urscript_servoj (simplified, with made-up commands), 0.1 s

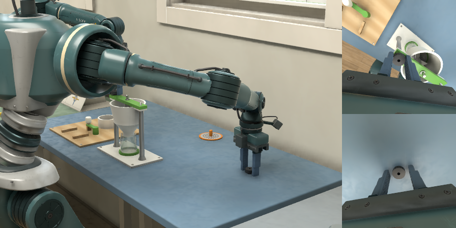R joints 70 57 -90 77 -97 71 -140, 493 -395 14, 0 0 -100, -33 -94 0, 44. L joints 105 29 -103 111 -80 80 -90, 395 72 201, 0 0 -100, 17 -99 0, 27. Torso joints 392. Base. Camera -858 -1261 658, 72 63 -28, 65 -76 -1
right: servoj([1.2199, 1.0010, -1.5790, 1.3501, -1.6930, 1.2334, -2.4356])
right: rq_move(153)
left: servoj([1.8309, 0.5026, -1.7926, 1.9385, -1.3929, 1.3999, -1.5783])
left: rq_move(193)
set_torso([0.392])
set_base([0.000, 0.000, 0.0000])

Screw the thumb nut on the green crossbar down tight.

right: rq_move(246)
left: servoj([1.8314, 0.5049, -1.7923, 1.9445, -1.3934, 1.3997, -1.5831])
left: rq_move(163)
set_base([0.000, 0.000, -0.0001])
